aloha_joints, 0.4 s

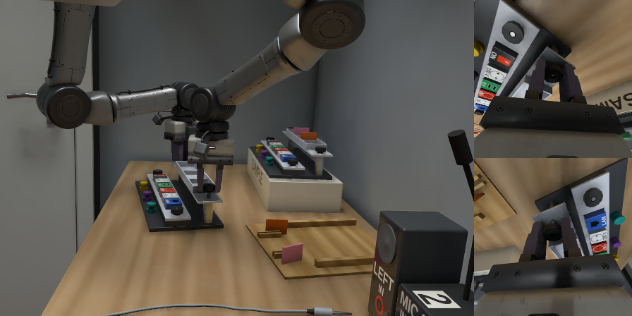R joints 68 0 -130 101 56 -59 -133, 270 42 96, 0 0 -100, -95 30 0, 26. L joints -14 4 19 111 8 -99 97, 290 369 85, 0 0 -100, 91 40 0, 25. Torso joints 551. Camera -14 -864 362, 35 91 -21, 94 -34 6
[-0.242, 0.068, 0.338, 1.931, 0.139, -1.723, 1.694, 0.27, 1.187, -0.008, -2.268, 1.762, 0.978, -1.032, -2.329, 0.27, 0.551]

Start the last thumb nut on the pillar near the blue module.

[-0.242, 0.067, 0.338, 1.928, 0.139, -1.721, 1.694, 0.01, 1.178, -0.010, -2.272, 1.748, 0.974, -1.025, -2.333, 0.01, 0.551]
